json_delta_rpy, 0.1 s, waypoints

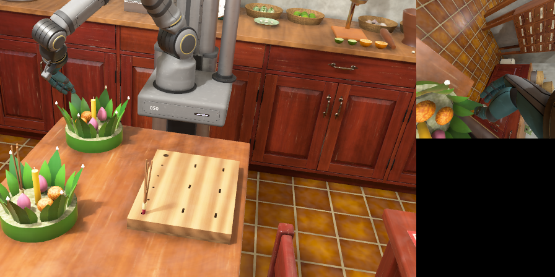R 322 -264 129, -33 47 -82, -46 -84 -29, 20, tips 13 23 104, 17 56 106, 3 56 105. Camera 1451 230 678, -87 -6 -49, -12 99 9

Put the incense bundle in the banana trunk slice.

{"arm": {"position": {"x": 15.4, "y": 13.4, "z": 11.5}, "rotation": {"roll": -2.2, "pitch": -1.7, "yaw": 7.1}, "grip": 0.35, "thumb": {"thumb_x": 0.1, "thumb_y": -4.3, "thumb_z": 0.0}, "index": {"index_x": 0.0, "index_y": 4.1, "index_z": 0.0}, "middle": {"middle_x": 0.0, "middle_y": 4.0, "middle_z": 0.0}}}
